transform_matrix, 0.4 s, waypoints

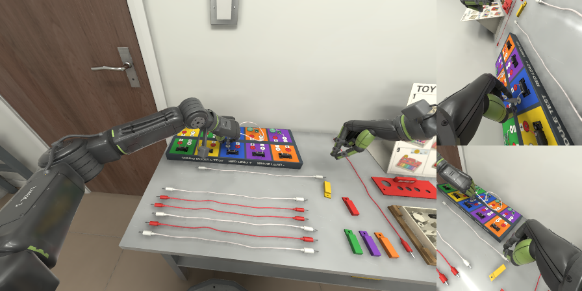R 471 -295 135, -12 34 -93, 95 31 -1, 0, tips 14 37 123, 18 48 125, 6 44 68, -10 41 61, -22 40 55. L 580 20 63, 49 8 -87, -19 98 -2, 9, tips 15 -30 124, 15 -64 125, 6 -43 74, -10 -41 66, -22 -39 59. Base. Head 6 42. Camera 105 7 466, 74 7 -67, 10 -100 0
right matrix: -0.287 0.950 -0.121 0.471 0.886 0.311 0.342 -0.295 0.363 -0.009 -0.932 0.135; gripper: 0.000; thumb: 0.014 0.037 0.123; index: 0.018 0.048 0.125; middle: 0.006 0.044 0.068; ring: -0.010 0.041 0.061; little: -0.022 0.040 0.055
left matrix: -0.850 -0.189 0.491 0.580 -0.175 0.982 0.075 0.020 -0.496 -0.022 -0.868 0.063; gripper: 0.009; thumb: 0.015 -0.030 0.124; index: 0.015 -0.064 0.125; middle: 0.006 -0.043 0.074; ring: -0.010 -0.041 0.066; little: -0.022 -0.039 0.059
base: 0.000 0.000 0.000
head: 0.100 0.733

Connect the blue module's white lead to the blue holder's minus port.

right matrix: -0.340 0.929 -0.143 0.471 0.867 0.369 0.335 -0.282 0.364 -0.010 -0.931 0.135; thumb: 0.015 0.041 0.122; index: 0.019 0.050 0.125; middle: 0.006 0.044 0.069; ring: -0.011 0.041 0.060; little: -0.021 0.040 0.055
left matrix: -0.817 -0.312 0.484 0.581 -0.285 0.950 0.132 0.019 -0.501 -0.030 -0.865 0.065; middle: 0.006 -0.043 0.073; little: -0.021 -0.039 0.059
